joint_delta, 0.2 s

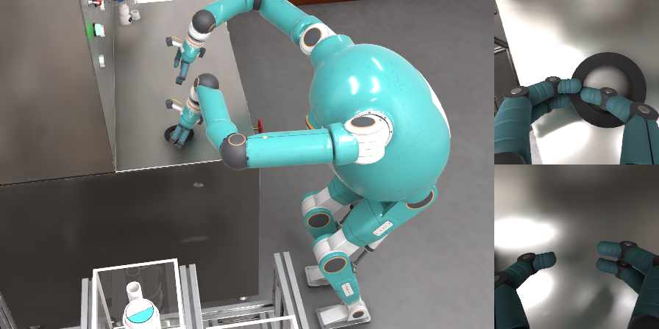R joints 80 89 -35 119 -106 91 -34, 536 -350 98, 40 -16 -90, -14 -98 12, 46, tips 0 -32 130, 12 31 131, -12 31 131. L joints 115 25 -74 86 -120 86 -24, 568 -104 23, 45 -5 -89, -33 -94 -11, 4, tips 0 13 130, 12 -3 128, -12 -14 131. Torso joints 348. Camera 582 1418 1349, -11 -72 -69, -99 16 -1

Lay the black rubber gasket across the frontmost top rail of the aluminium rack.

R500500500500500500500499t500500500i500501500m500500500 L514516513518517517499496t500496498i500500500m500507496
